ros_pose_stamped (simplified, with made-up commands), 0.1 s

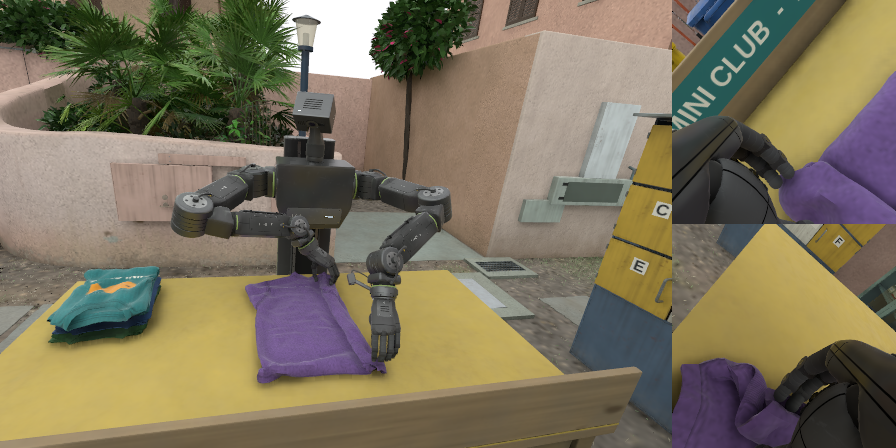R 292 28 812, 0 1 -100, 26 97 1, 36, tips 13 15 104, 18 64 105, 4 63 105, -10 64 102, -23 65 92. L 646 86 821, 2 0 -100, -97 22 -2, 35, tips 13 -15 104, 17 -63 106, 4 -63 105, -11 -64 102, -23 -65 92. Base. Camera 1220 -166 1329, -92 22 -32, 21 98 7
right_pose: {position: {x: 0.2920, y: 0.0284, z: 0.8116}, orientation: {x: 0.130, y: 0.991, z: 0.005, w: 0.000}}
right_gripper: {position: 0.0357}
right_thumb: {thumb_x: 0.0127, thumb_y: 0.0152, thumb_z: 0.1042}
right_index: {index_x: 0.0177, index_y: 0.0636, index_z: 0.1050}
right_middle: {middle_x: 0.0035, middle_y: 0.0635, middle_z: 0.1053}
right_ring: {ring_x: -0.0105, ring_y: 0.0639, ring_z: 0.1021}
right_little: {little_x: -0.0233, little_y: 0.0650, little_z: 0.0918}
left_pose: {position: {x: 0.6457, y: 0.0855, z: 0.8212}, orientation: {x: -0.623, y: 0.782, z: -0.007, w: 0.006}}
left_gripper: {position: 0.0348}
left_thumb: {thumb_x: 0.0129, thumb_y: -0.0155, thumb_z: 0.1043}
left_index: {index_x: 0.0173, index_y: -0.0629, index_z: 0.1055}
left_middle: {middle_x: 0.0035, middle_y: -0.0628, middle_z: 0.1049}
left_ring: {ring_x: -0.0108, ring_y: -0.0635, ring_z: 0.1018}
left_little: {little_x: -0.0230, little_y: -0.0653, little_z: 0.0916}
base: {forward: 0.0000, left: 0.0000, turn_left: 0.000}

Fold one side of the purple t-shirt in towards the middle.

right_pose: {position: {x: 0.2921, y: 0.0282, z: 0.8118}, orientation: {x: 0.130, y: 0.991, z: 0.005, w: 0.000}}
right_gripper: {position: 0.0356}
right_thumb: {thumb_x: 0.0126, thumb_y: 0.0151, thumb_z: 0.1041}
right_index: {index_x: 0.0177, index_y: 0.0641, index_z: 0.1051}
right_middle: {middle_x: 0.0034, middle_y: 0.0641, middle_z: 0.1053}
right_ring: {ring_x: -0.0105, ring_y: 0.0631, ring_z: 0.1023}
left_pose: {position: {x: 0.6457, y: 0.0870, z: 0.8199}, orientation: {x: -0.660, y: 0.751, z: -0.008, w: 0.006}}
left_gripper: {position: 0.0347}
left_thumb: {thumb_x: 0.0128, thumb_y: -0.0153, thumb_z: 0.1044}
left_index: {index_x: 0.0173, index_y: -0.0631, index_z: 0.1057}
left_ring: {ring_x: -0.0107, ring_y: -0.0632, ring_z: 0.1020}
left_little: {little_x: -0.0229, little_y: -0.0652, little_z: 0.0920}
base: {forward: -0.0001, left: -0.0001, turn_left: 0.000}
